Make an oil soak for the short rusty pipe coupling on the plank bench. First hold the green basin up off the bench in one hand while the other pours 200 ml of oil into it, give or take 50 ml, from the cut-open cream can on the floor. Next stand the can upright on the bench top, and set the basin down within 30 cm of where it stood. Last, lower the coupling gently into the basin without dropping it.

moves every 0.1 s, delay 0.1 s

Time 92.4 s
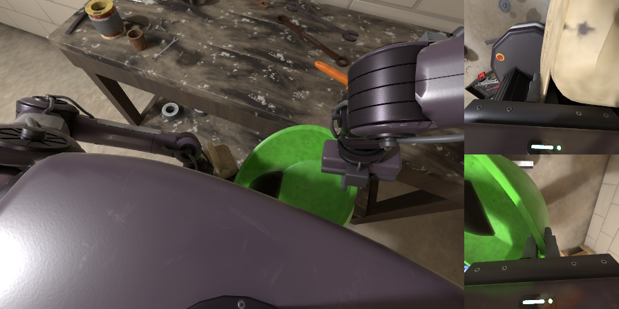C566 R566610279531592476588462471010e586494258 L482689288507598483591501543003e408591308 E523566

hold
hold
hold
hold
hold
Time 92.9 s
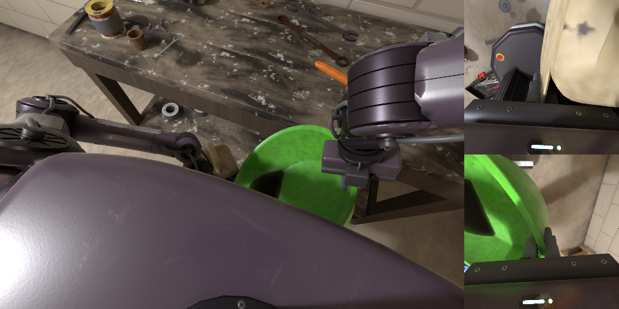C566 R566610279532592476588462471010e586494258 L482689288507598483591501543003e408591308 E523566

hold
hold
hold
hold
hold
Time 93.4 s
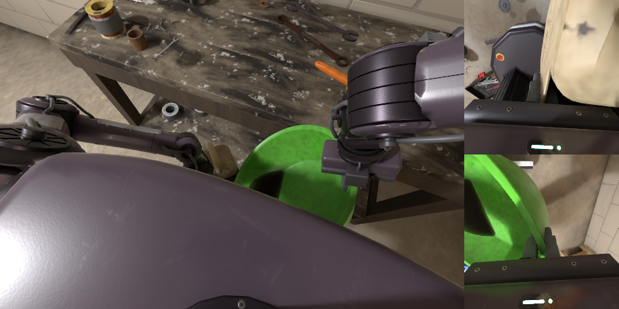C566 R566610279532592476588462471010e586494258 L482689288507598483591501543003e408591308 E523566

hold
hold
hold
hold
E500499
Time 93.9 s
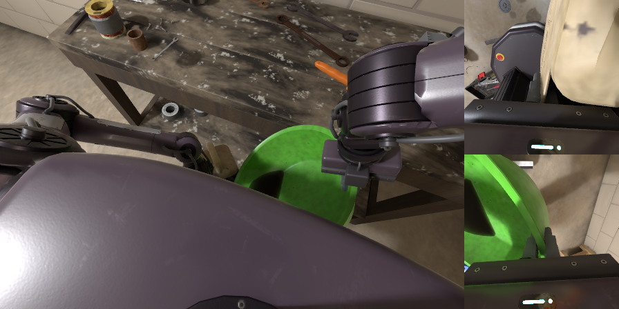C566 R566610279532592476588462471010e586494258 L482689288507598483591501543003e408591308 E523566

E502484
E506458
E509431
E511419
E509429
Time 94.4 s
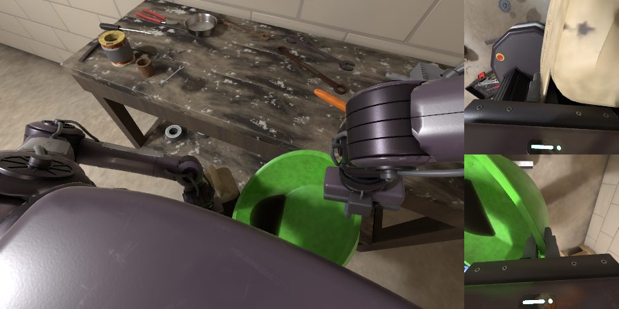C555 R567612275531592475587462469010e587497253 L483691286507598483592501540003e410593307 E524555

E506455
hold
hold
hold
hold
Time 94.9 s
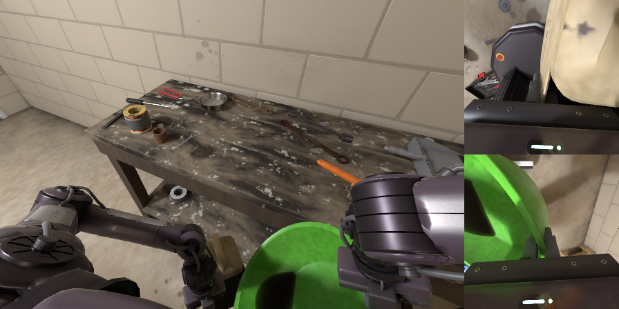C543 R568616271530592475586462467010e587500249 L485695284506598483592501538003e412597308 E526543

hold
hold
R499497499501500502500 L495498502
R499495500 L488498504
R498491502501500502500 L480496508502500499500
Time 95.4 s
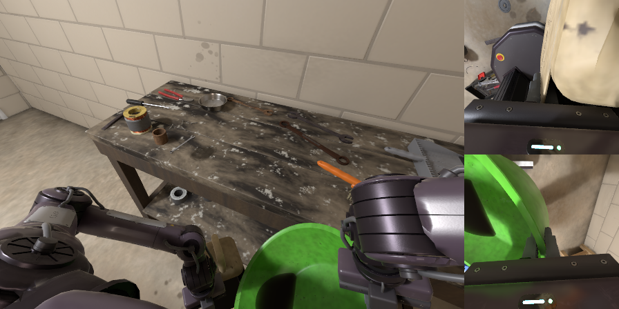C543 R568615272530592475587463466010e587500248 L482695285506598483593500538003e409595307 E526543

R496488504502501503500 L474492512
R493485508504502505500 L467484517503500499500
R491483513505503505500 L464477520504501499500
R490482516505503506500 L465471522504501498500
R488482518506504507500 L467467522503501498500
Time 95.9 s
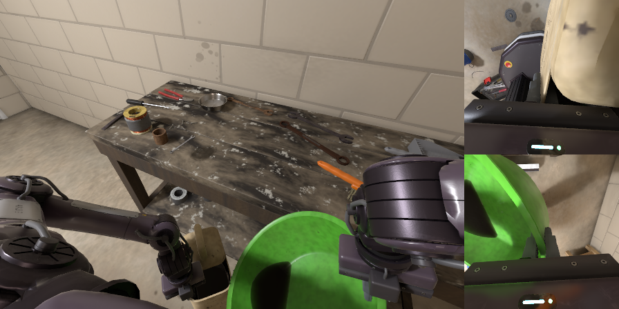C543 R565608277525595479587469462010e589498243 L466687294509599485593497536003e395576302 E526543

R487483519506504507500 L469463522504501499500
R488483520507504507500 L471461521504501499500
R487483521507505508500 L473460521504501498500
R487483521507505508500 L474460520504501498500
R487483522508504508500e501501497 L475459519505501498500e490466472
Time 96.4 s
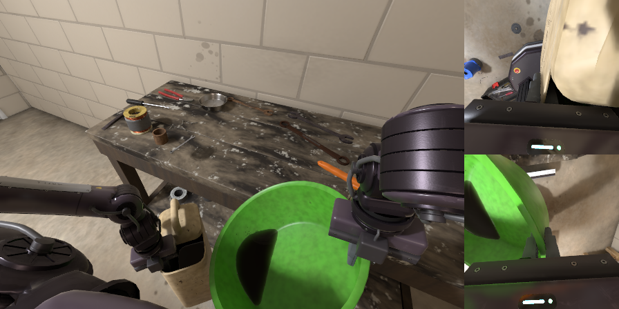C543 R558599289512599488586484451010e592498240 L449667306512599489594493534003e385551290 E526543

R487484523508504508500 L476458519505501498500e494470469
R488486523507505508500e503504501 L476456518505501498500e497471468
R489488523507506508500e503508503 L476456517505502499500e500473469
R491489524507506508500e503508505 L477455516505502499500
R492490526507506508500e503507508 L478454516506502499500
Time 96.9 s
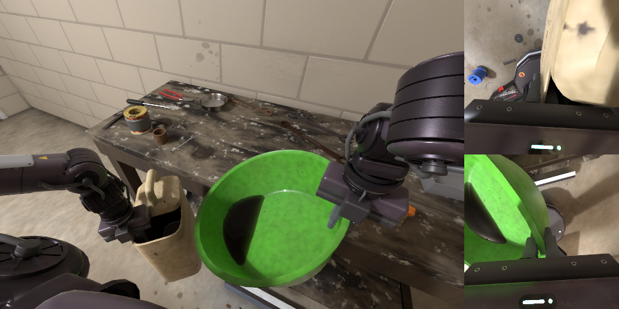C543 R551592302500600500581500442010e593499241 L436643316514599493595489530003e383535271 E526543

R493493526507507507500e503508511 L479454513506503500500
R494495527506507507500 L480452512506503500500
R497499528505507508500 L481451510507504501500
R500503529505508507500 L483451507507504502500
R503506530505510506500 L487451506507505502500e506494481
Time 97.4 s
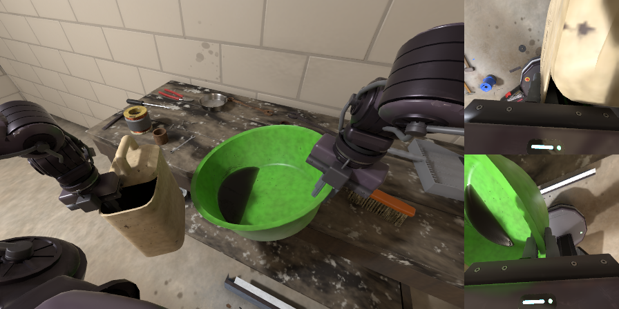C543 R548592318490599509572513432010e594504248 L424618323512599502597488522003e386525255 E526543

R504508531504510506500 L490453507507505502500e505496486
R504508531504509506500 L495457512507505501500e507490494
R505508531504509506500 L499462518508505500500e511482501
R506507532505510506500 L506467524508505500500e509485511
R506506532506510506500 L511471529507505500500e505492522
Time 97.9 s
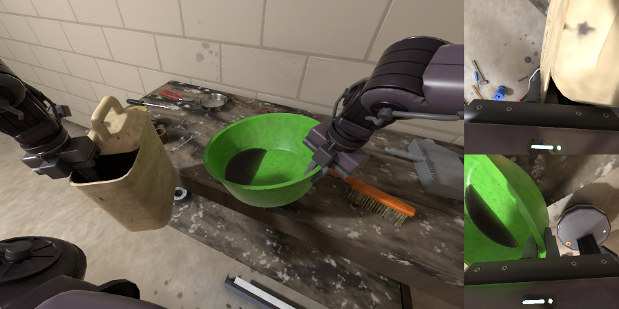C543 R551598338484597517554523419010e593511258 L421593332509599513599490510003e390519252 E526543

R507504531506509506500 L516477535507506499500
R507502530506509506500 L519481540507506498500e507491533
R506502529506509506500 L522485542507505498500e513486536
R506502527506508506500 L525488543507505498500e513490540
R507501526506507506500 L527490543506505498500
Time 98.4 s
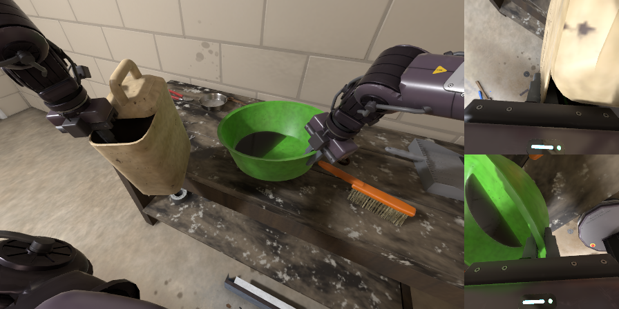C543 R554601354480595525538531413010e592519264 L430585353511597521599489499003e394513270 E526543

R507501525506507505500 L527492543505504498500
R506503523506507504500 L527493543504504499500e521496545
R505505522506507504500 L528494542502503499500
R505508519505506504500 L530496539499502500500
R504510515505504504500 L530499535496502502500
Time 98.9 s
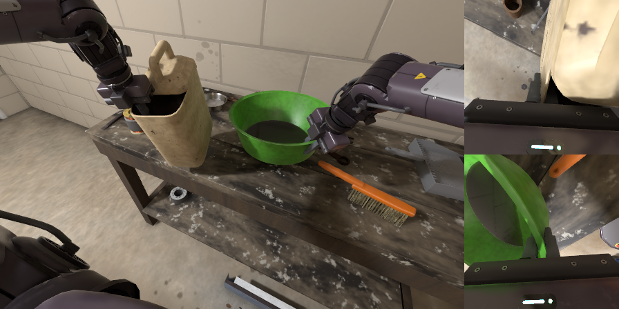C544 R557604368478591534523539411010e591526270 L445582377512597523599489492003e408507293 E526543

R503514508504502503500 L530504527493500504500e555495549
R502517502 L528508519490498506500e556505547
R500515499 L522512511492498505500e545512540
R499511498 L515513506495498502500e531514529
R499509498 L507511502498499500500e518511519
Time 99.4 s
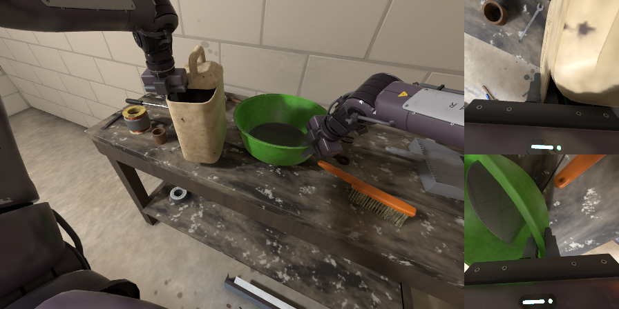C544 R558614371477590536519541411010e590532271 L459588389502600505600498494003e432509313 E526543

R499509497 L503509499500500500500e511509513
R500509498 L502507498e508507510
R501509498 L502505498501500499500e506506509
R501507499 L502503499
R500505499 L501501498
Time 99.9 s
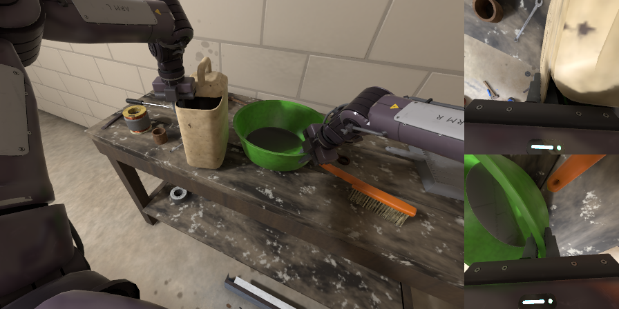C544 R558621371477590536519540411010e591535273 L461594391500600502600500495003e435512316 E526543

R500503498 L500499497
R500501497
hold
L501498499
hold
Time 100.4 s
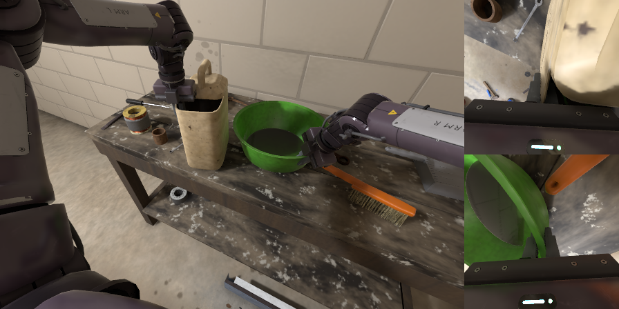C543 R558622372477590538520542411010e592536273 L461595391500600503600500495003e434512316 E526543

hold
hold
L501498498
L501499499
R500501499500500500540 L501501499499500500527
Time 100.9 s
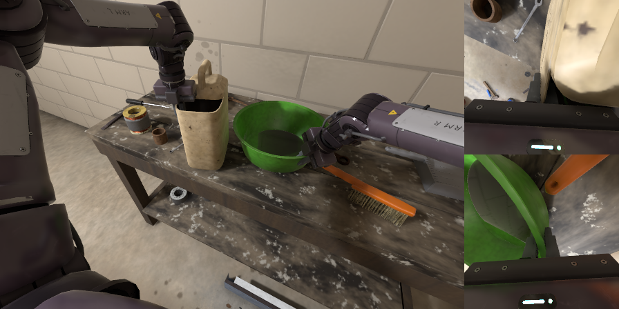C543 R558622372477590538519542411010e592536273 L461595391500600503600500495003e434512317 E526543

R500501498500500500540
R500502498501500500540
R500502498501501500540
R500501499501500501540
R500498499501500501527
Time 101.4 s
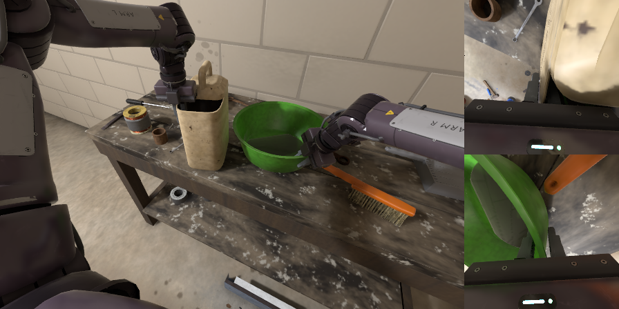C543 R558622372477590538519542411043e591537273 L461596391500600501600500495030e436512317 E526543

hold
hold
R501498498 L500498498501500500500
R502493496 L500493498503500500500
R504486492 L500486497505499499500
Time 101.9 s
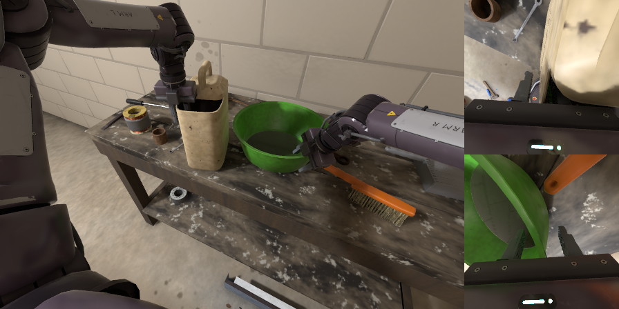C543 R558622371477590538519542411055e592536273 L461595391500600503600500494030e434512316 E526543

R507475488e504482491 L500478496509499499500
R509465483e506477487 L500473495513500500500
R511457480 L500468495516500499500
R512455477 L500464495518500499500
R518461472 L501463495518500499500
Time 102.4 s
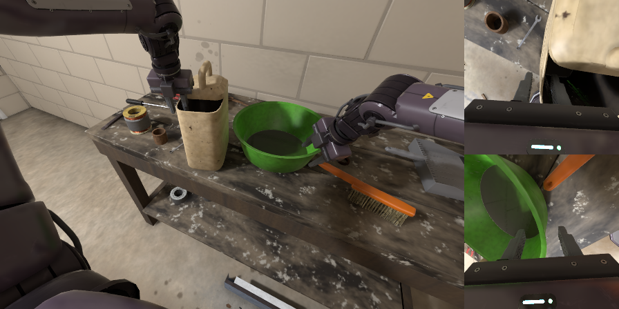C543 R562604364477589538519543412055e598523262 L461582390502597525600499495030e420507305 E526543

R524471466499499500500 L501464495518500499500
R528480461 L500464495518500500500
R531485458499500500500 L496466496517500500500
R532487457e519492462 L480476500510499500500
R531488458499500499500 L462490506503498500500
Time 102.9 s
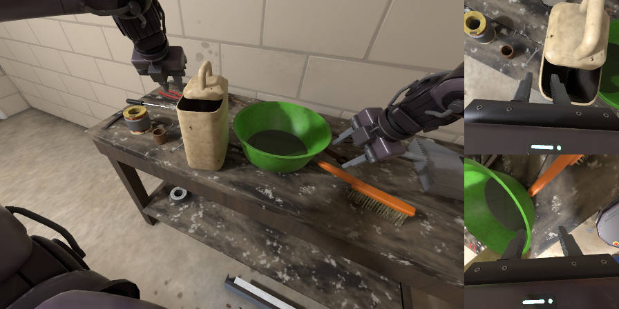C543 R577591344477590538519542411055e611517241 L459563389503583556600500495030e407508293 E526543

R530489459 L454506513499497500500e486515501
R530490461e519511463 L456519518497497500540
R527491467 L464529521498498501540
R523494473500500501500 L473535522499498501540
R516495480 L480540521499498500540
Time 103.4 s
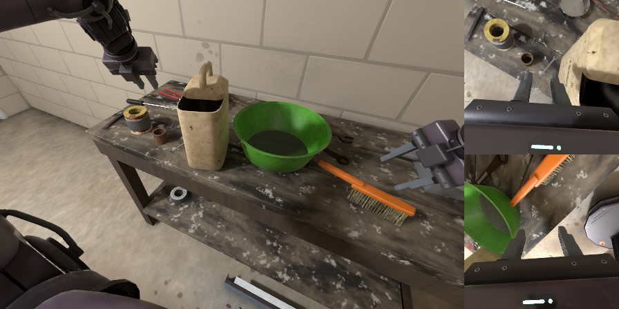C543 R592585324478590537520542411055e620521221 L437571398500584554600500499030e402516296 E526543

R510497486 L484544521500498500540
R504498493 L488545521501498500540
L489546520501498500536
L491546518
L493545515500499500500
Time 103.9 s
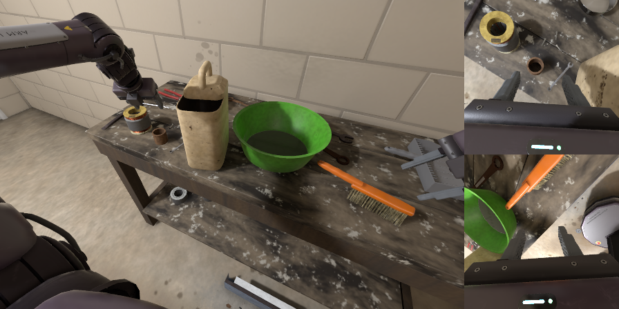C543 R596584320477590537519542411055e621522217 L429596411498585553600500503079e403524306 E526543

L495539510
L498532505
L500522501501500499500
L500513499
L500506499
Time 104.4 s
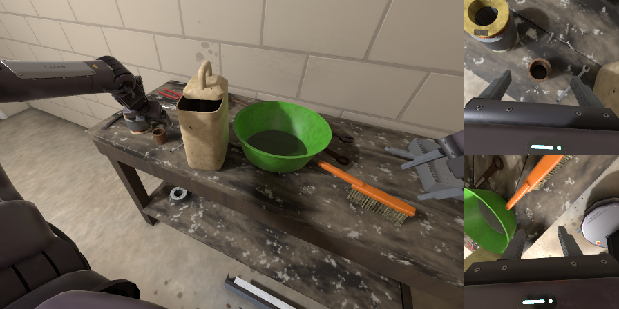C543 R596584319477590537519542411055e621521217 L427615415498585553600500504100e405530311 E526543

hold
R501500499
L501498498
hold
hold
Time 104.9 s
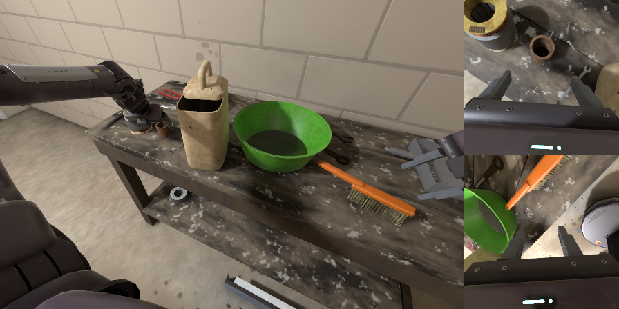C543 R596584320477590537519542411055e621522217 L427616415498585553600500504100e405530311 E526543

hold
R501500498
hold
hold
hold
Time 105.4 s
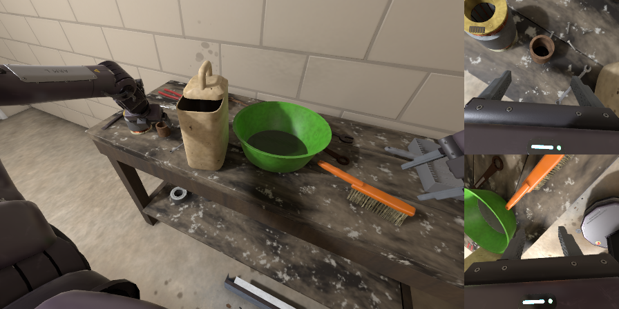C543 R596585320477590537519542411055e621522217 L427616415498585553600500504100e405530311 E526543

L500499504503499500484
L500501511506499501500
L499505519509499501500
L499509526511499501500
L498516527509500500500
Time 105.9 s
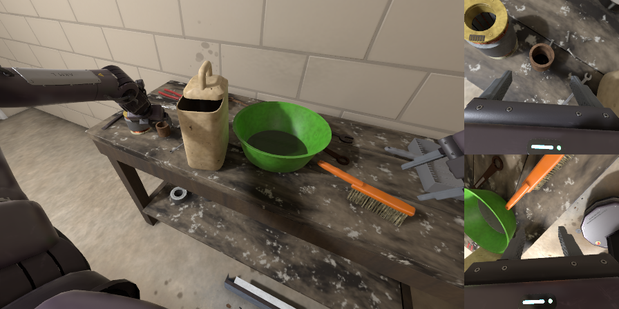C543 R596584320477590537519542411055e621522217 L426618422496579561600500506085e408533315 E526543

L498522524506500500500
L499523519
L500520513
L500514508
L501510504
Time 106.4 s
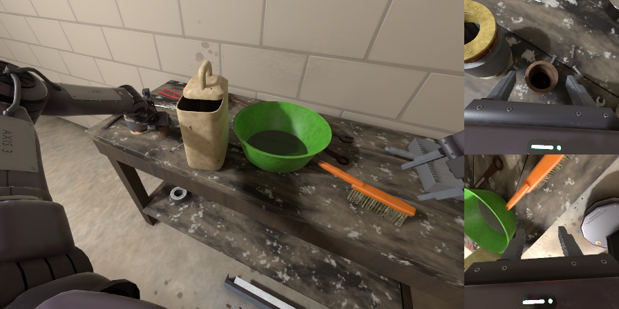C543 R596585319477590537519542411055e621522217 L425631434496574567600500506084e416540323 E526543

L500506502
L499503501
hold
L501499499
L501499499501500500460
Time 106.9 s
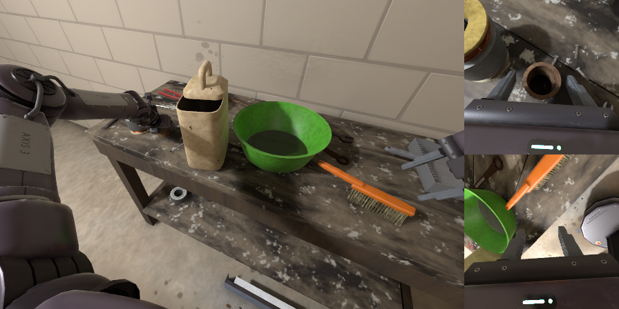C543 R596584319477590537519542411055e621522217 L425633435496574567600500506084e418542324 E526543

L500498499501500500460
L500498498500500500460
L500498498
hold
L500499498500500500460
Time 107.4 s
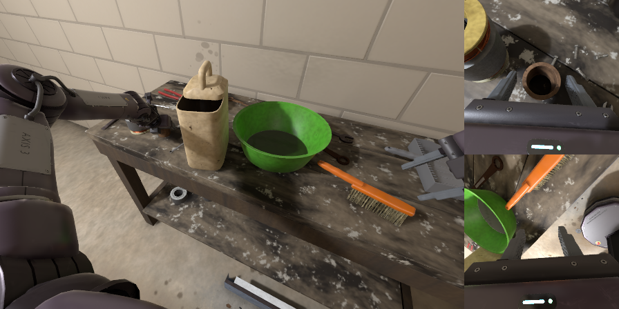C543 R596584319477590537519542411055e621522217 L426633435496574567600500506068e418542324 E526543

L500498499500500500460
L500499499500500500490
L500499498500500500490
L501499498500500500490
hold
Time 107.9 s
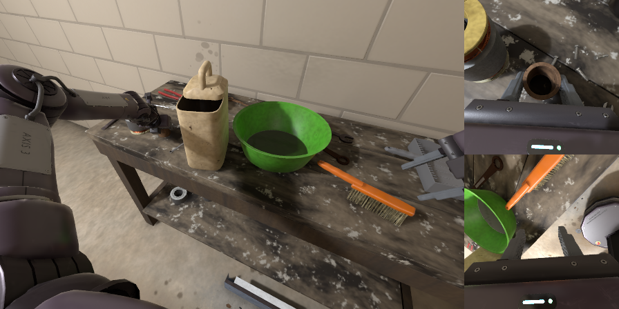C543 R596585319477590537519542411055e621522217 L425633436496574567600500506056e418542324 E526543

hold
hold
hold
L500492496
L501483493
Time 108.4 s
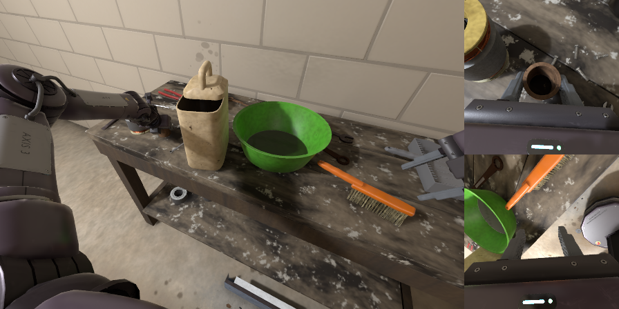C543 R596585319477590537519542411055e621522217 L425633435496574567600500506056e417541323 E526543

L502470487499501499500
L502461478498501499500
L504458469496501498500e476482476
L505460461494502497500
L506465455492503496500
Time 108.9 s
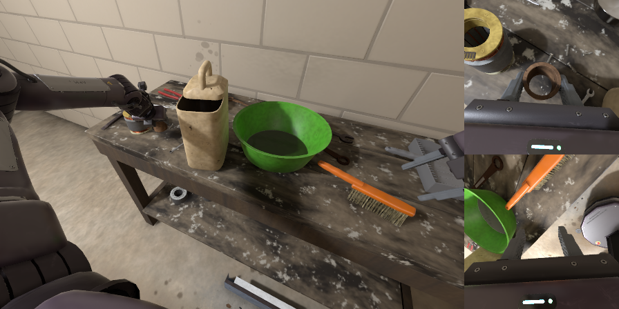C543 R596585319477590537519542411055e621522217 L427617424499578563600498504056e404532311 E526543

L507469452491504495500
L508474449490504495500
L509477447490504495500
L511480446490505494500e483506476
L513482447490505494500e488496476
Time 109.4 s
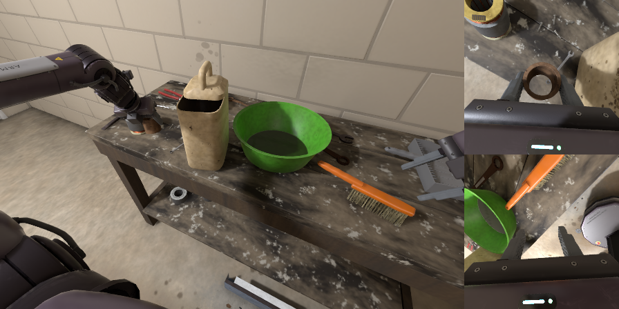C543 R596585320477590537519542411055e622522217 L432602395513588546599487497056e391535295 E526543

L518483448491505493500e490494476
L524484448493506491500e491494475
L531486451495508489500
L537487456497509488500
L542490461499509487500
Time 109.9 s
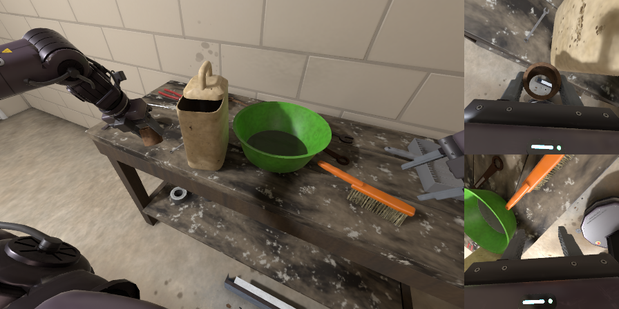C543 R596585320477590537519542411055e621522218 L447595369534588533594469486056e386533280 E526543

L547492465501509486500
L551493471503509485500
L554495475504509485500
L555496479506509485500
L556496483507509485500
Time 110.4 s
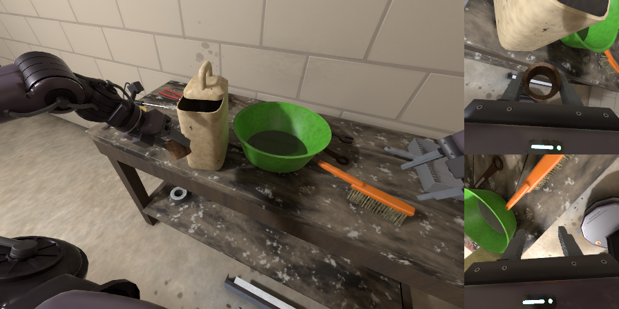C543 R596585320477590537519542411055e621522218 L472592355559575530581449470056e383537275 E526543

L557496488507508486500
L557496492508507487500
L556497499508506490500
L555496505508504493500
L552496514508502497500
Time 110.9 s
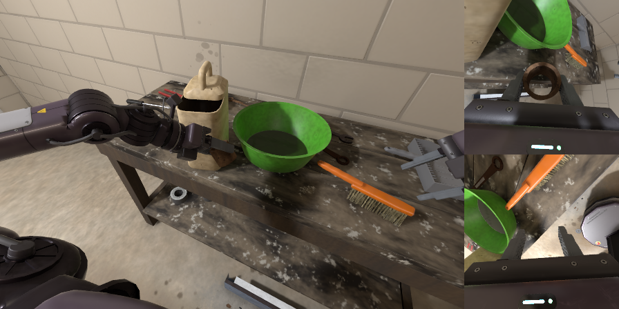C543 R596585320477590537519542411055e621522218 L503592352577556530563439452056e387553294 E526543

L549496522508500501500
L544495529507498505500e552545555
L540494535507497509500e559528551
L534494540507495512500
L529495543506493514500
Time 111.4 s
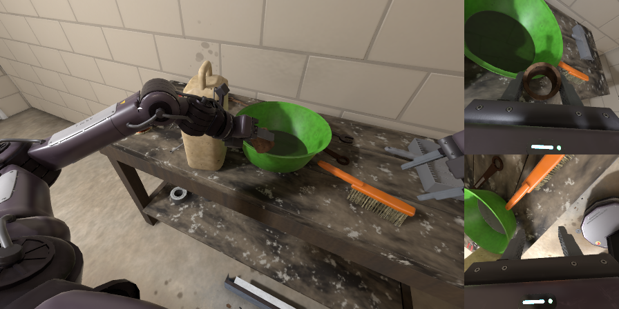C543 R596585320477590537519542411055e621522217 L529591371569560541571455446056e414573322 E526543

L526496545506492515500e560488532
L523497546506492516500e560479526
L521500547506492516500
L521504547505491515500
L520511546505492514500
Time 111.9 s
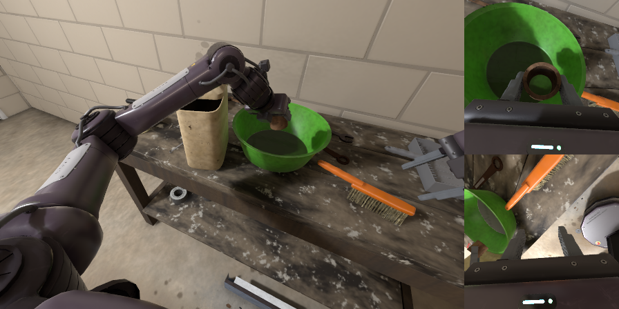C543 R596584319477590537519542411055e621521217 L543591397541572556588484455056e447563334 E526543

L518519542505493513500
R499499499 L513531533504495509500
L508542522503497504500
L502547514502498501500
L500545509
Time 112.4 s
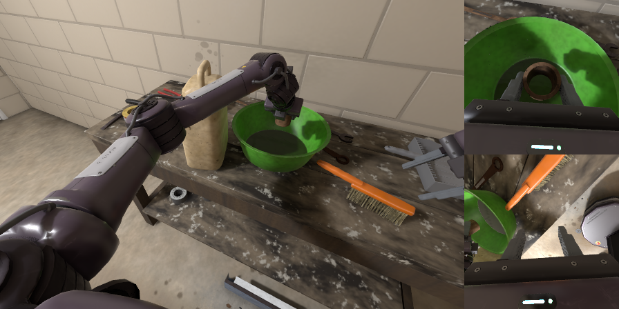C543 R596584319477590537519542411055e620521217 L550610413526574562592500461056e465564333 E526543

L499538505
L499531502
L498522500500500500500
L498515500
L499511499
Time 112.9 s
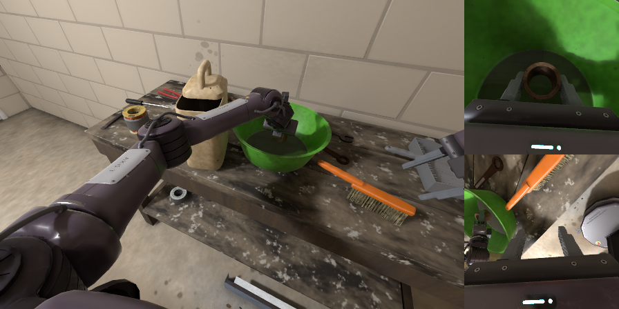C543 R596584319477590537519542411055e620521217 L551626415526574562592501462056e467570332 E526543

L499510499
L498508499
L498506499
L499504498
L499502498
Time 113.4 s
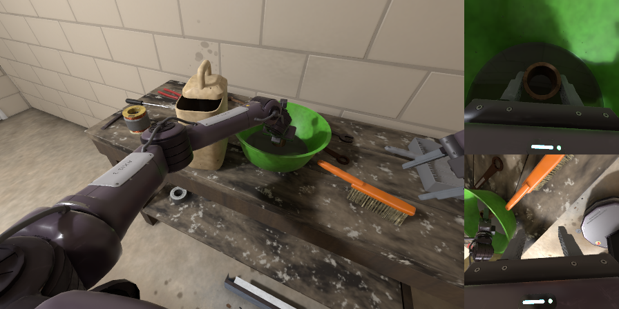C543 R596584319477590537519542411055e621521217 L551631416526574562592500462056e467572332 E526543

hold
hold
hold
hold
hold
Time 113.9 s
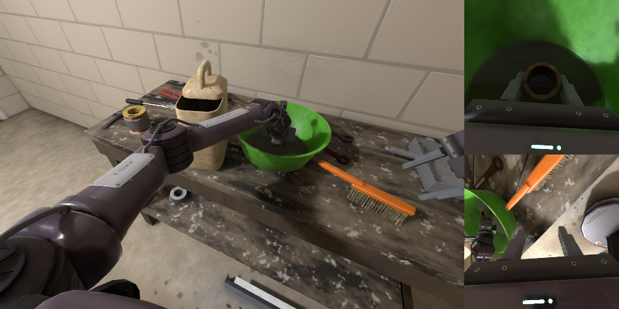C543 R596584319477590537519542411055e621521217 L551632416526574562592500462056e467573332 E526543

L497498499
hold
L497498499
hold
hold
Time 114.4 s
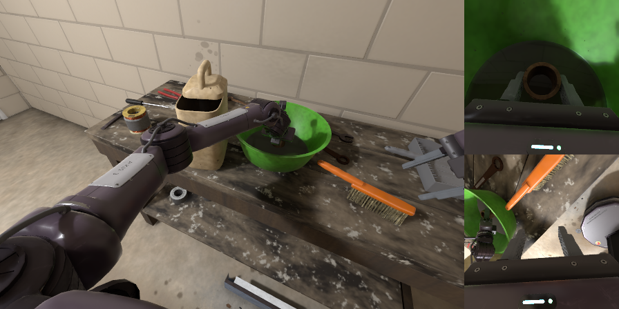C543 R596584319477590537519542411055e621521217 L550632416526574562592500462056e467573332 E526543

L499499498
L499500499500500500529
L499501499
hold
hold
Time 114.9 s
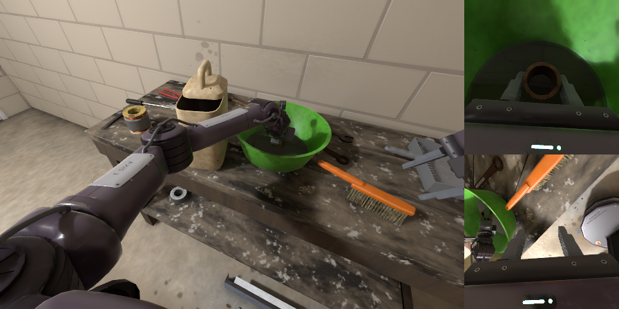C543 R596584319477590537519542411055e621522217 L550632416526574562592500462071e467573332 E526543

hold
hold
L498497498
L498491497
L497483495
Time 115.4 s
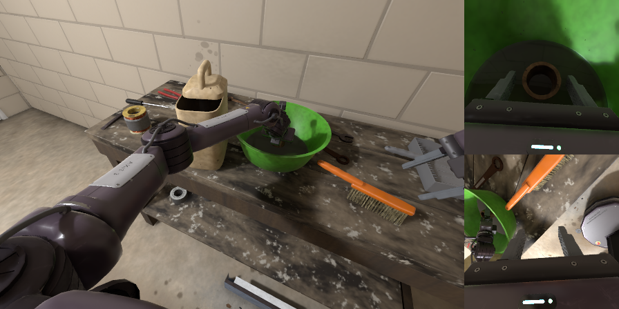C543 R596584319477590537519542411055e621521217 L550632416525574562592501462085e467572332 E526543

L495472491
L494461488
L493454485
L492451484
L492451482
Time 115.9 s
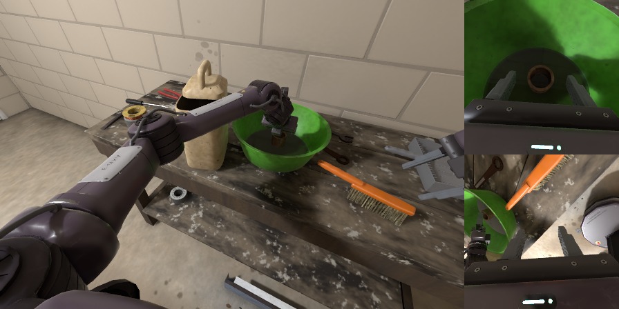C543 R596584319477590537519542411055e621521217 L548612410526574562592500461085e460565334 E526543

L492451481
L491451481
L491452481
L492458482
L493465484e500476499
